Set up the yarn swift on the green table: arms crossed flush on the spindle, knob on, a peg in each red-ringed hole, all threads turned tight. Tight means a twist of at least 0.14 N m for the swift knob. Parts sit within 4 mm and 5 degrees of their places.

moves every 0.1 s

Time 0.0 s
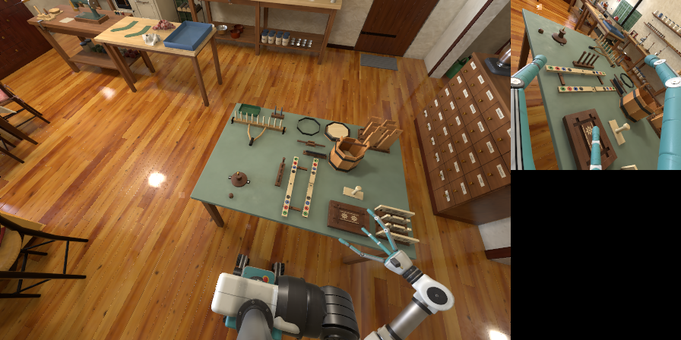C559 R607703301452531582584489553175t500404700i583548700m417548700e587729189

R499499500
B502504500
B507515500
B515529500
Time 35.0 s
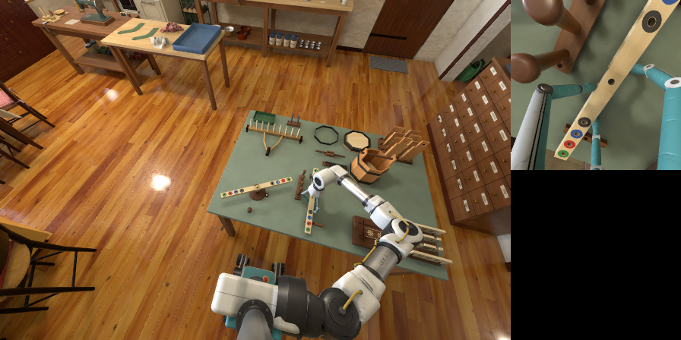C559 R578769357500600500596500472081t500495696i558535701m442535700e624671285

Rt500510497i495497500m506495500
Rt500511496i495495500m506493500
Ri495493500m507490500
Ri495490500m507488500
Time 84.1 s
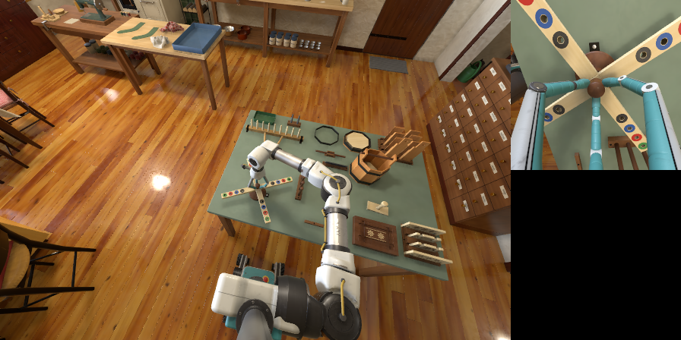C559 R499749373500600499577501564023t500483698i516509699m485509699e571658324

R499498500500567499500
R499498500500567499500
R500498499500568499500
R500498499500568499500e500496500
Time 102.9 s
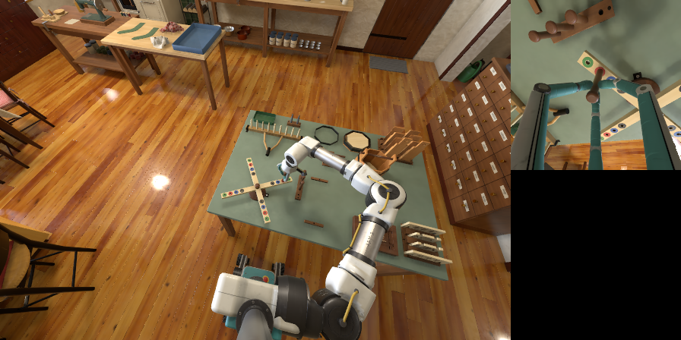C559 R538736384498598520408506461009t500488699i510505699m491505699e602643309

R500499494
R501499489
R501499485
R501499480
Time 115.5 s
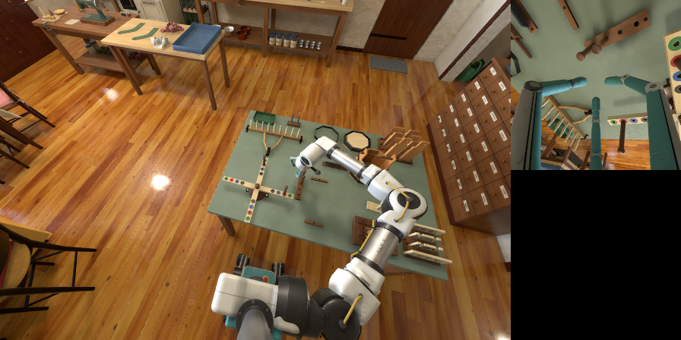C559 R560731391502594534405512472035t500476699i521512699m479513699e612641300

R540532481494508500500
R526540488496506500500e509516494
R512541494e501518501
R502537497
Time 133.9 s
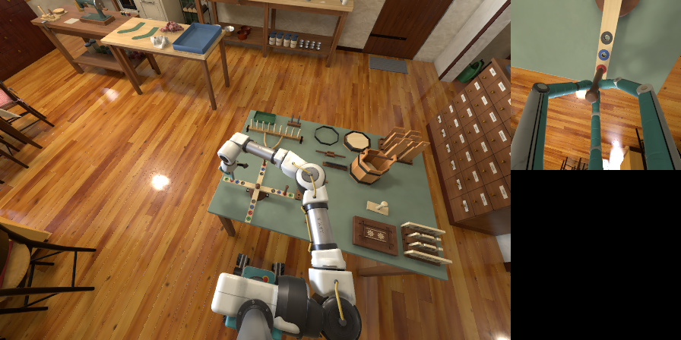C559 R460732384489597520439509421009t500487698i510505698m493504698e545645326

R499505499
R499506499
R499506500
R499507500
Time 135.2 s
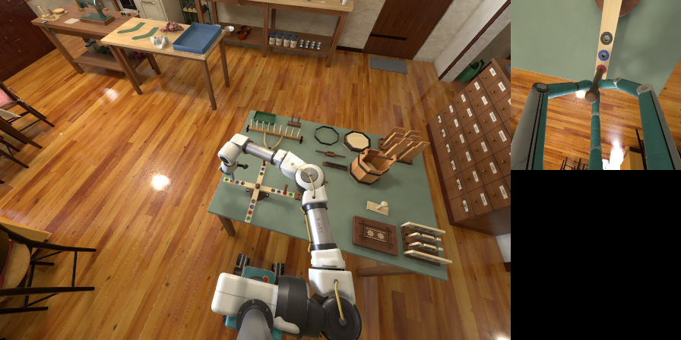C559 R460734384489597520439509421009t500487698i510504698m493503698e545646327

R499488499
R499489499
hold
Ri484486492
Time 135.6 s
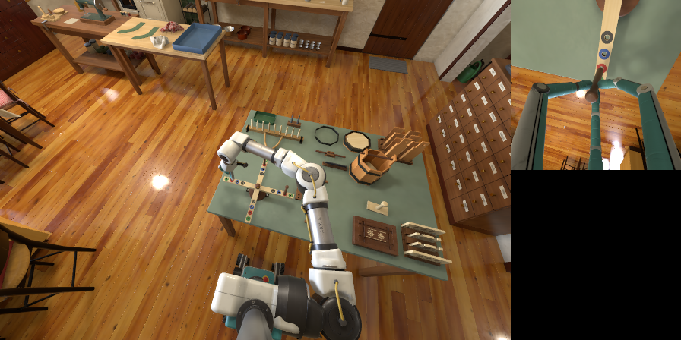C559 R460731384489597520439509421009t500487698i510504698m493503698e545645326

hold
hold
hold
R500499499500500501500
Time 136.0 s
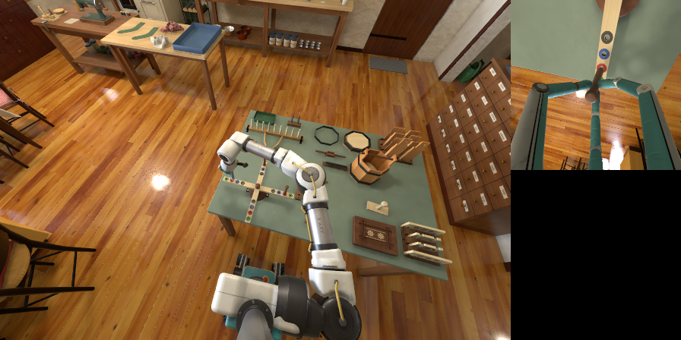C559 R460731384489597520439509421009t500487698i510504698m493503698e545644326

R501500499499500502500
R501501499
R500502499
R499503499500500501500
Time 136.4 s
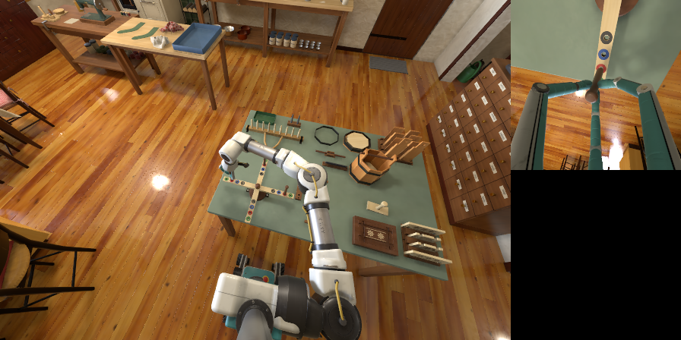C559 R460731384487597519439507421009t500487698i510504698m493503698e546645326

R499503499
R499505499
R499505499
R498505499
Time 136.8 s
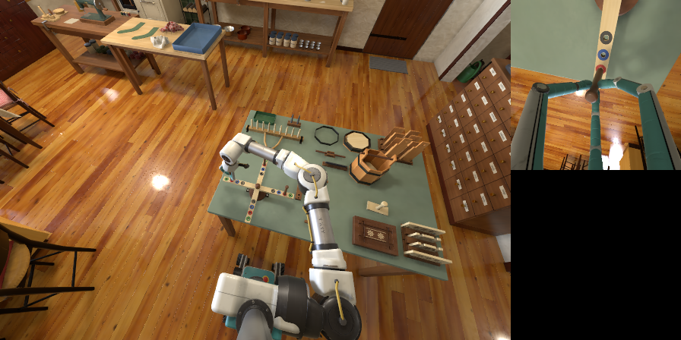C559 R460733384486597519439507421009t500487698i510504698m493503698e547646327

hold
R499501499
hold
hold
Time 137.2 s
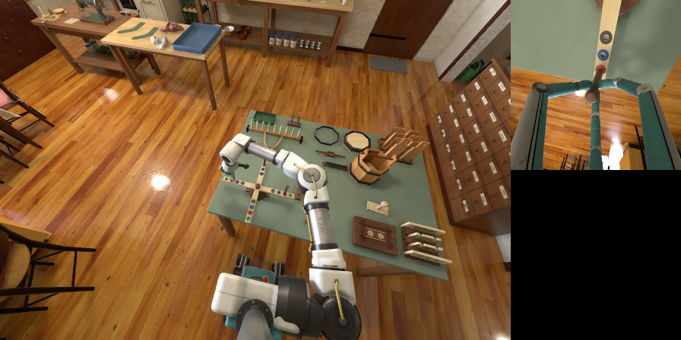C559 R460734384486597519439507421009t500487698i510504698m493503698e547647327

Rm514488493
hold
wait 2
R499500499
R499503499
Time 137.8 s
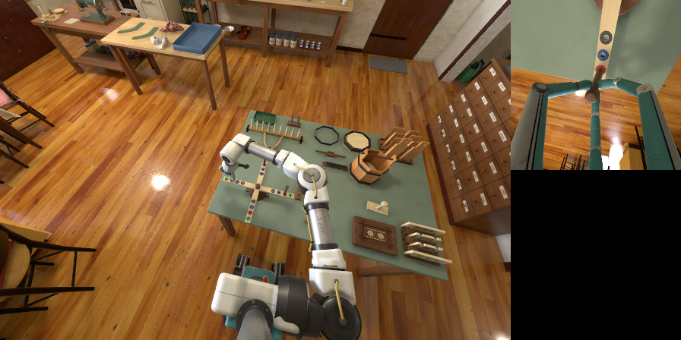C559 R460734384486597519439507421009t500487698i510504698m493503698e547647327

R499505499
R499506499
R499504499
R499502499
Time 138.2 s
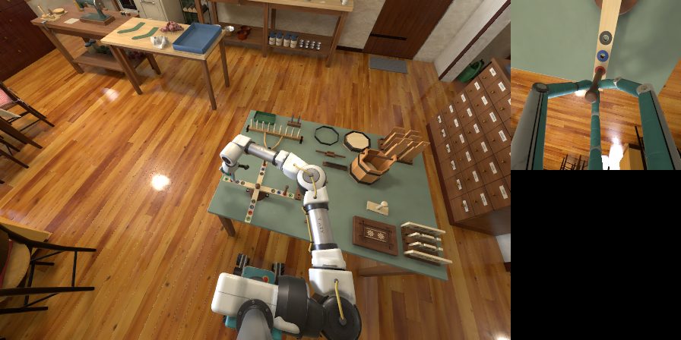C559 R460736384486597519439507421009t500487698i510504698m493503698e547648327

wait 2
Rt500512496i487489494m511491495
R499497499t500505499i495496498m504497498
R499495499t500499500i501500500m499500500
R499492499t500499500i501501500m499501500
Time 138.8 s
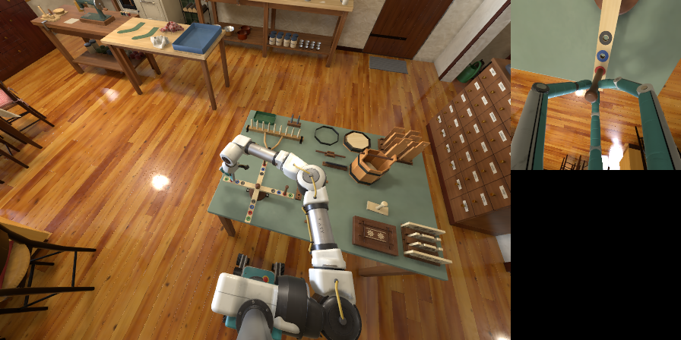C559 R460736384486597519439507421011t500485699i511505699m492504699e547648327

R499484499t500498500i502501500m499501500
R499474499t500498500i502501500m498501500
R500459498t500495500i505503500m495503500
R501447495500500499500t500489500i510506500m487508500
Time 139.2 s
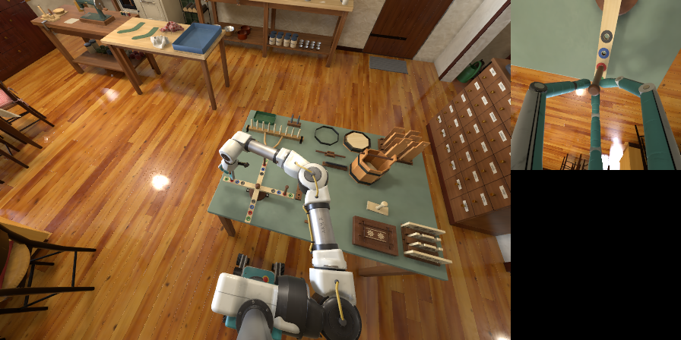C559 R460728384486597519439507421017t500482699i514507699m489506699e547644326

R507445484t500484501i514509501m483510501
R513450473t500483501i514510501m483510501
R519464466t500490501
R519475465t500497500
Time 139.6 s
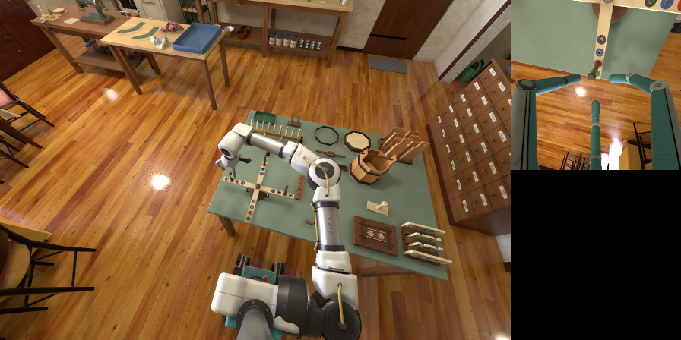C559 R464712377487597520439508421057t500463700i529517700m471517700e554633325

R515485471i502501500
R510491479499500500500m499501500
R505495488
hold
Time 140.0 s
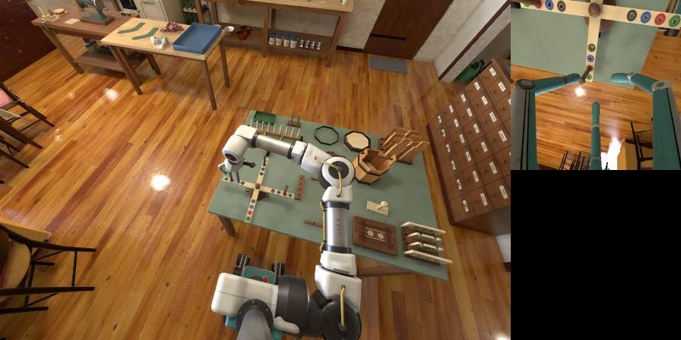C559 R468708369487597519438507421059t500464699i531518700m469518700e561629323

hold
hold
hold
hold
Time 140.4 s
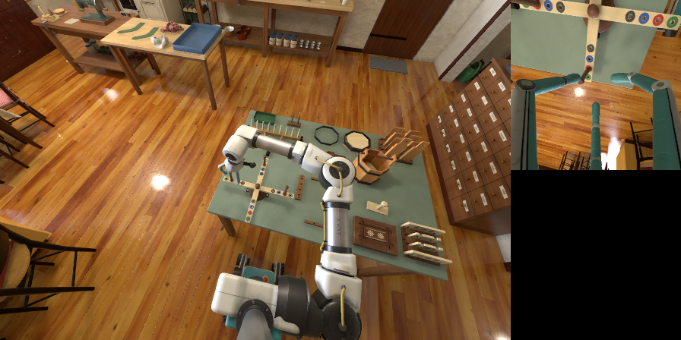C559 R468708369487597519439507421059t500464699i531518700m469518700e561629323

hold
hold
hold
hold
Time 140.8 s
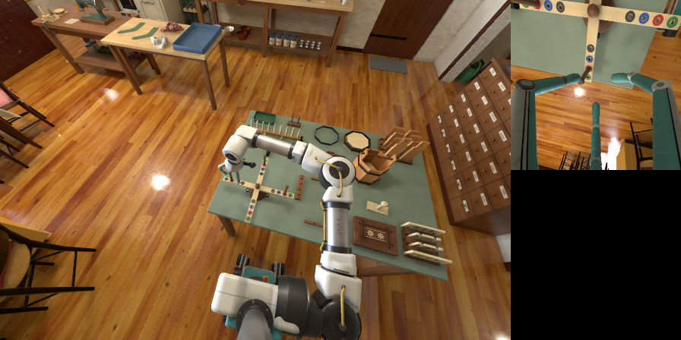C559 R468708369487597519439507421059t500464699i531518700m469518700e561629323

hold
hold
R510498495501498499500
R522496489501495498500
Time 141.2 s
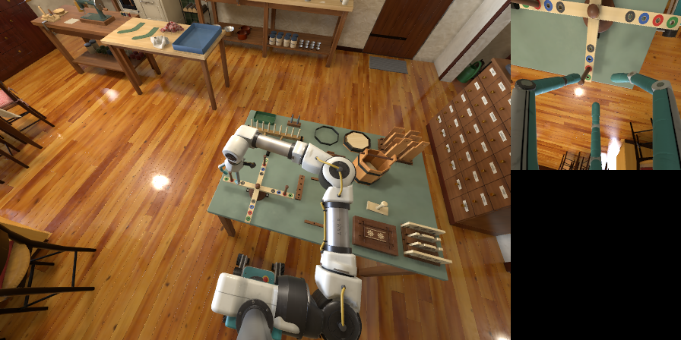C559 R469708368487597519439507421059t500464699i531518700m469518700e562629323

R540493482502491496500
R553490476503488495500
R561489473503485494500
R563489472503484493500
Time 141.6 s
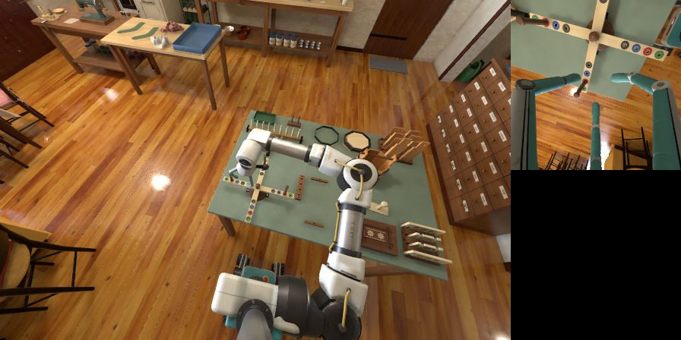C559 R485705362489597521450513414059t500464699i531518700m469518700e578626318

R563489472503484493500e556490472
R562489472504484492500e555490468
R563489472504484492500e555492464
R563490471503484492500e554496461
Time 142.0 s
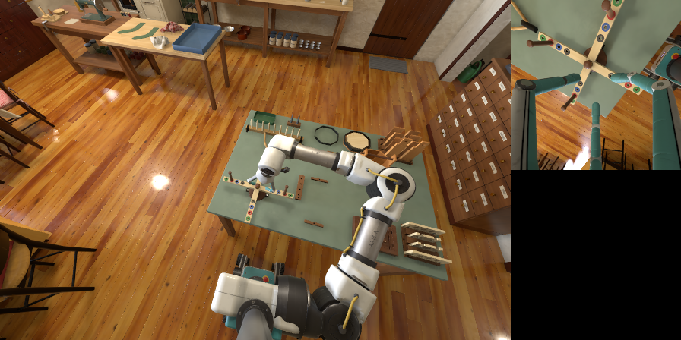C559 R504702354492597524466520408059t500464699i531518700m469518700e596622308

R563490472503484492500
R562490472503484492500
R562490472503484491500
R562489472502485491500
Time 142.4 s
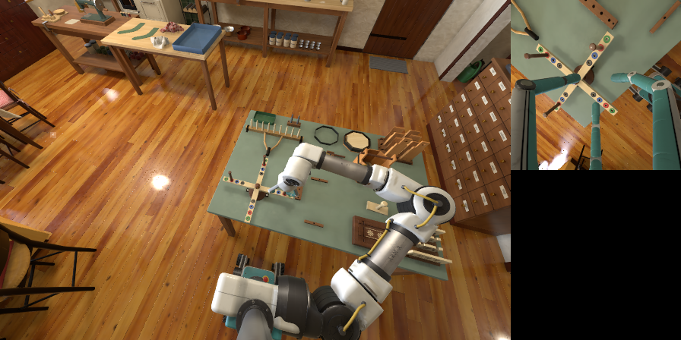C559 R526699345496596527486526404059t500464699i531518700m469518700e614622292

R562489472501485490500e544506445
R562489472501485490500e542508441
R562489472500484490500e539513439
R562489472500484490500e535516437
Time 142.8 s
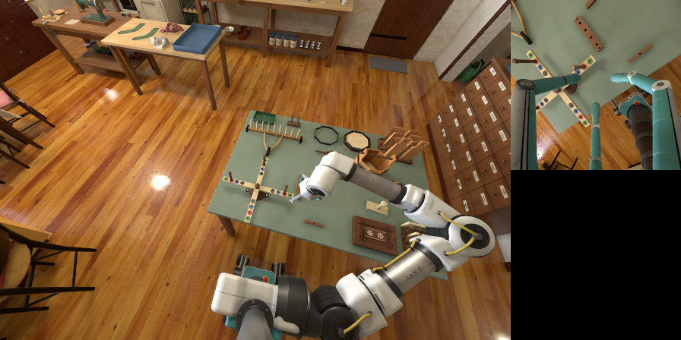C559 R551695335501596529509529405059t500464699i531518700m469518700e628625274

R563490473499485489500
R562489473498485489500
R562489473497485489500
R561489474496485489500
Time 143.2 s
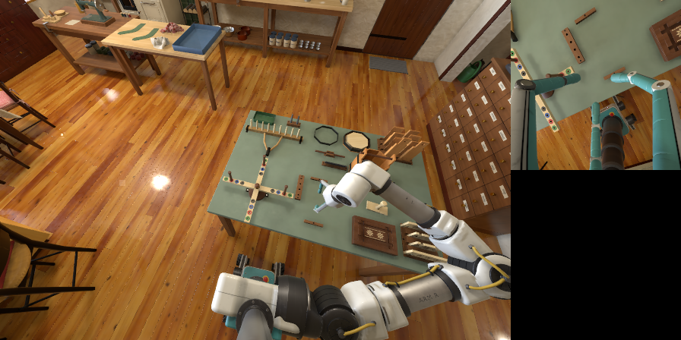C559 R573692327507596528530525408059t500464699i531518700m469518700e638632253

R555491476496487490500
R546492479496489491500
R533493485497492494500
R522495489498495496500
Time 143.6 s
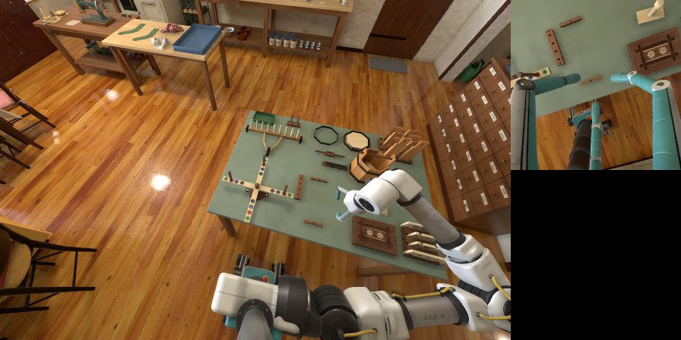C559 R589689320512596526543518412059t500464699i531518700m469518700e641639239

R511497494
R504498497499499498500
hold
hold
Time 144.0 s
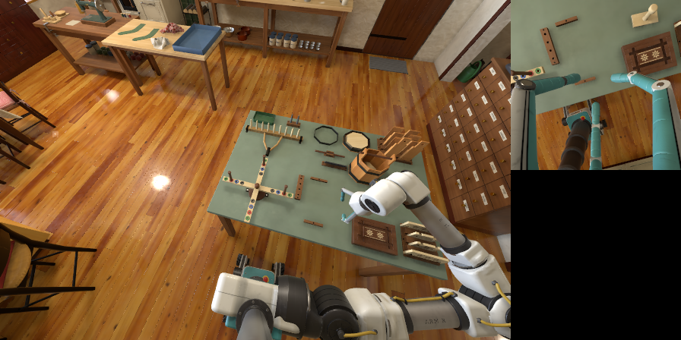C559 R594689318514596525547516413059t500464699i531518700m469518700e641640237

hold
hold
B504503500
B513510500
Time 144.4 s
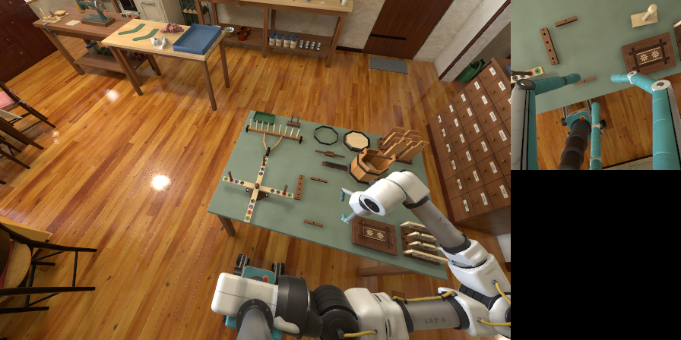C559 R594689318514596525547516413059t500464699i531518700m469518700e641640238

B524519500
B529523500
B524519500
B512511500
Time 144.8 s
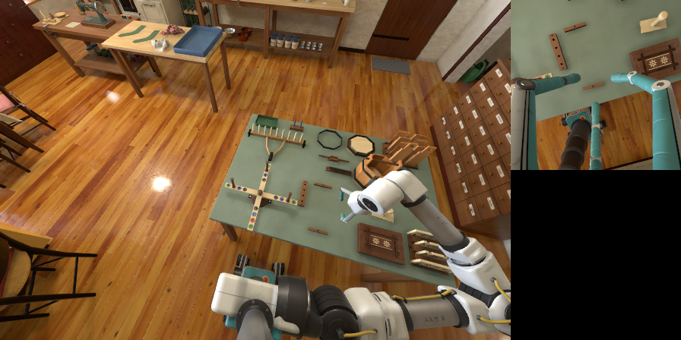C559 R593689318515596524547515413059t500464699i531518700m469518700e640639237

B502511500
B496522500
B494537500
B494545500
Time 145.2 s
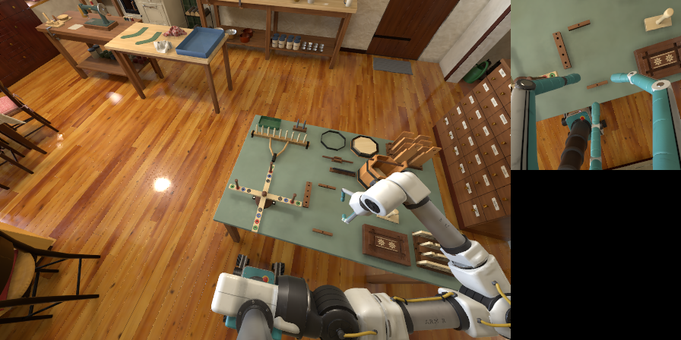C559 R592689318514596525546516413059t500464699i531518700m469518700e635640238

B495543500
B497531500
B497513500
B493502500
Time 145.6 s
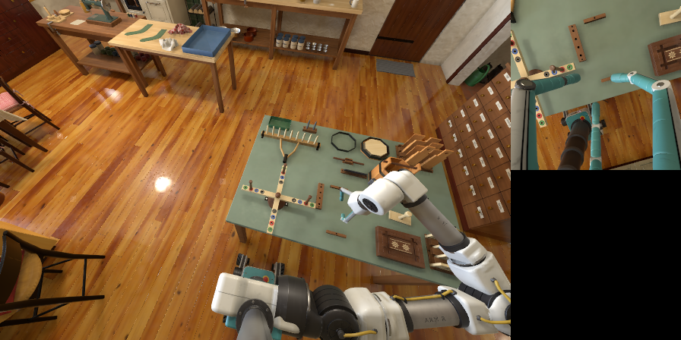C559 R596688318516596525547514413059t500464699i531518700m469518700e647639236

B482502501
B470510501
B460518500
B452524500
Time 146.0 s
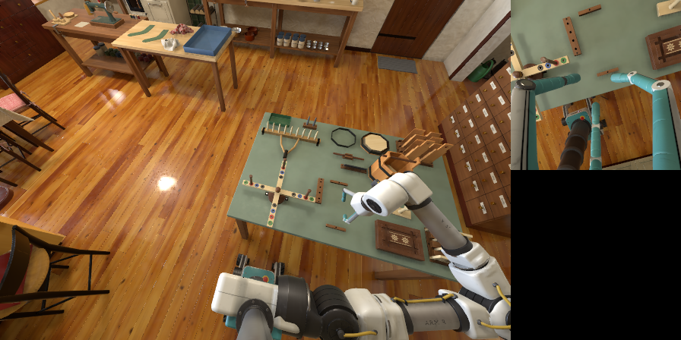C559 R594690317513596525546516413059t500464699i531518700m469518700e637640233

B445527500
B440528501
B439528500
B439526500
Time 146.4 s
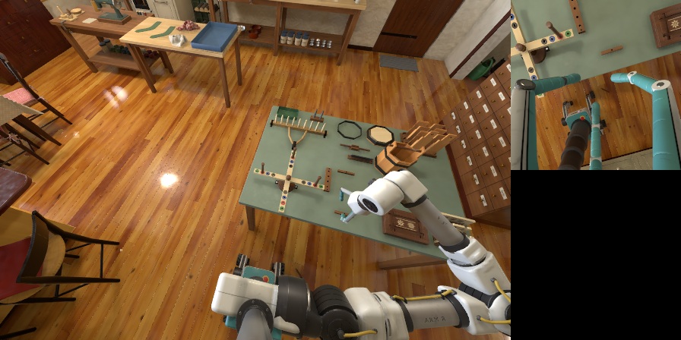C559 R593688318515596525547515413059t500464699i531518700m469518700e641639238

B442524500
B447522501
B454519500
B463516500
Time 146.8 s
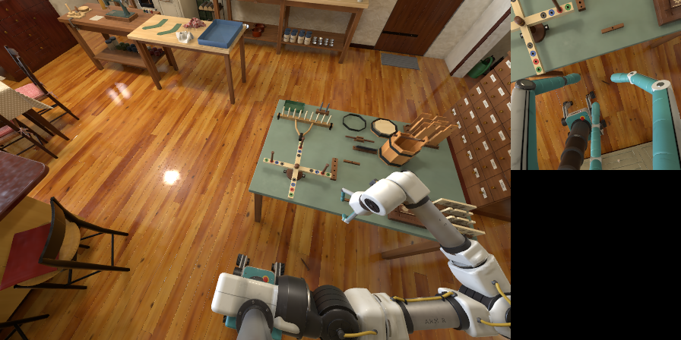C559 R594689318515596525547516413059t500464699i531518700m469518700e642640237

B474512500
B486507500
hold
hold
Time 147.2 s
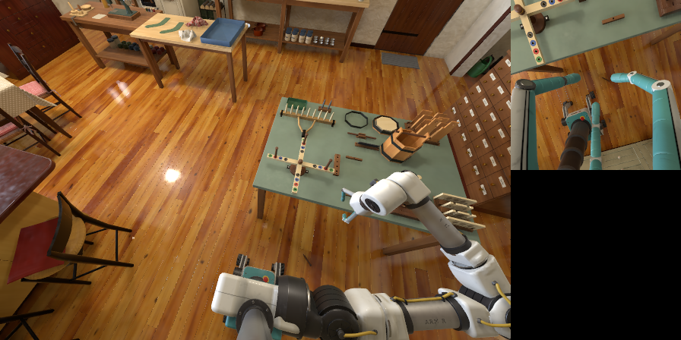C559 R595689318515596525547515413059t500464699i531518700m469518700e643640237

hold
hold
hold
hold
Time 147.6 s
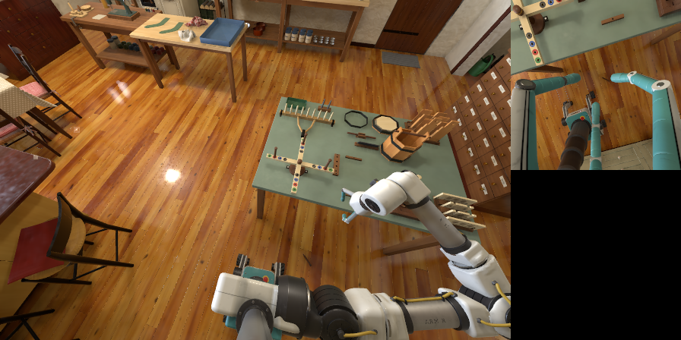C559 R594689318514596525547516413059t500464699i531518700m469518700e641640237

hold
hold
hold
R499510498500502500500t500502500i498499500m502499500
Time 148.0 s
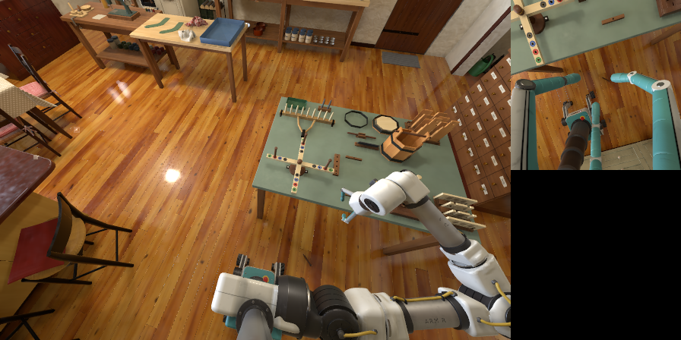C559 R594689318514596525547515413059t500464699i531518700m469518700e641640237

R499523498501505501500t500508500i493496500m507496500
R501542497501509502500t500512500i490494500m511494500
R501555496502513503500t500502500i499499500m502499500
R502563495503516504500t500505499i493496498m508496498
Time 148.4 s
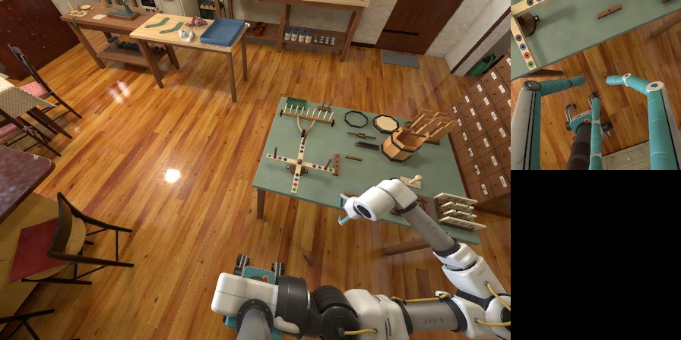C559 R595703317515596524536518408043t500472699i525514700m476514700e642644235

R501566495503517504500t500502500i498499500m502498500
R502566495503517504500t500504499i495497499m505497499
R502567494503517504500t500509498i489494497m511494497
R502567495503517505500t500501500i499500500m501500500
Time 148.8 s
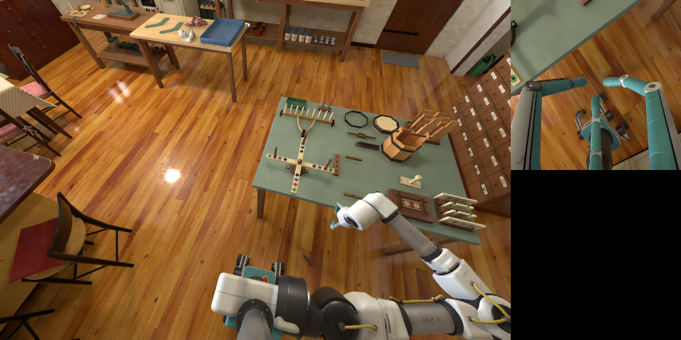C559 R596724316515596524519521404030t500477698i518511698m482510698e642650232

R502567494502516505500t500502500i497499500m503498500
R504566493501516505500t500497501i505503502m494503502e501510499
R505565493500517506500t500499501i503501501e500508503
R506565492500517506500e500508505
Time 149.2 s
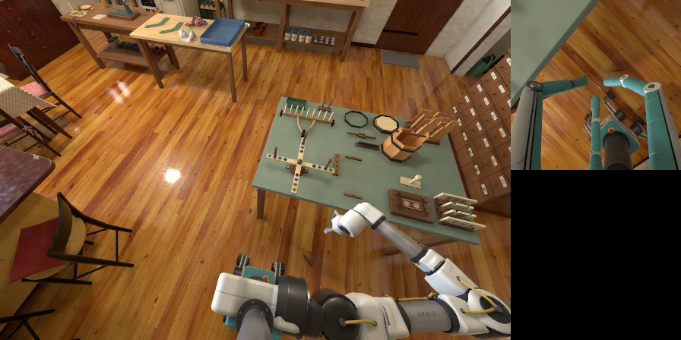C559 R597747314514596523498523403031t500477699i519511699m482511699e642653233

R506565491499517506500e500510508
R507566490499517506500e499512512
R508565490498517506500e499512515
R509565489498517506500e499513515
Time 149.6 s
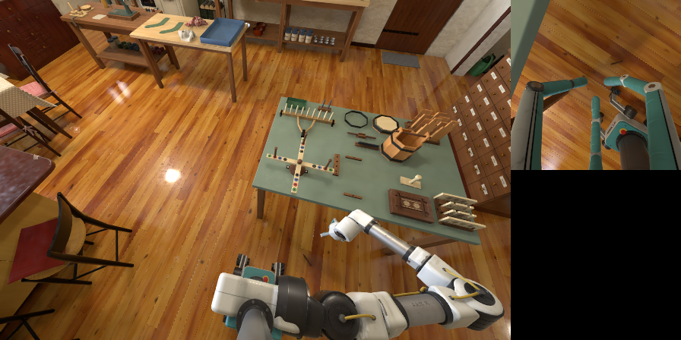C559 R600773311511598518474520406033t500477700i520511699m480511699e642657238

R510564488498517506500e498515516
R511564487497517506500e497517518
R512564486497517506500e496519519
R512564486497517506500e495522519
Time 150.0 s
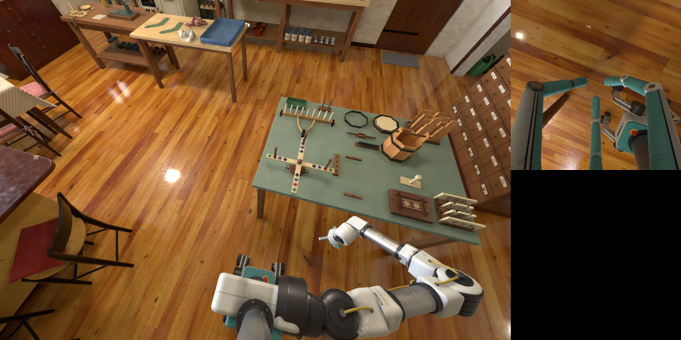C559 R604795306507599512454514412033t500477700i520511699m480511699e641662245

R513564485497517505500e493525521
R513563484496517505500e492526522
R513563484496518504500
R513563485496518504500
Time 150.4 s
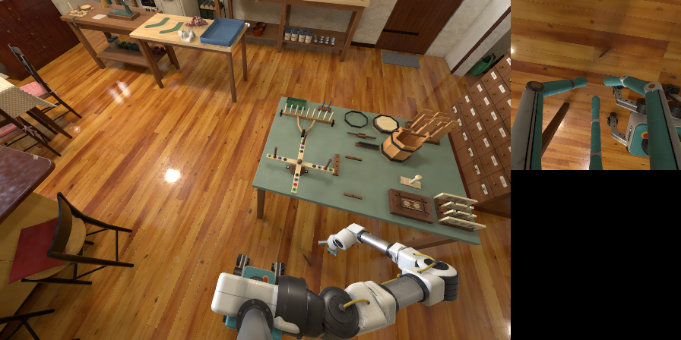C559 R608817301503600506436507423033t500477700i520511699m480511699e638671253

R513563484497518503500
R513563484497517502500
R513561485497517502500
R511555487497515501500
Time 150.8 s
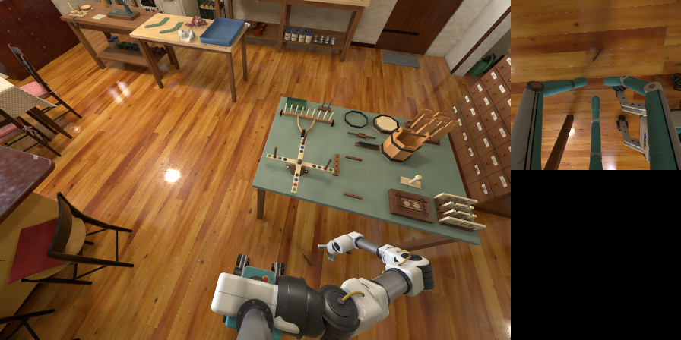C559 R613839295500600501422501438033t500477700i520511699m480511699e633685258

R510547488498513501500e482537506
R507534491499509500500
R505523493500506500500
hold
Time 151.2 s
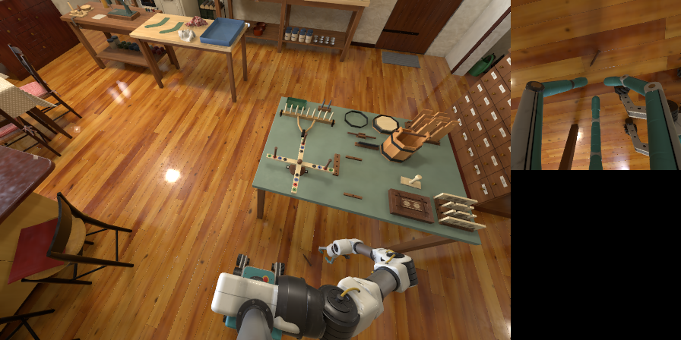C559 R616851293500600500416500446033t500477700i520511699m480511699e627695260

R500504497
hold
hold
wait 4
R497497500
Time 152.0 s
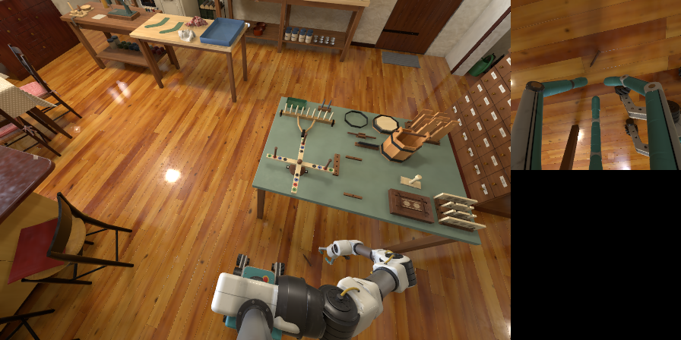C559 R616852292500600500415500447033t500477700i520511699m480511699e627696260

hold
hold
hold
hold
R499500499
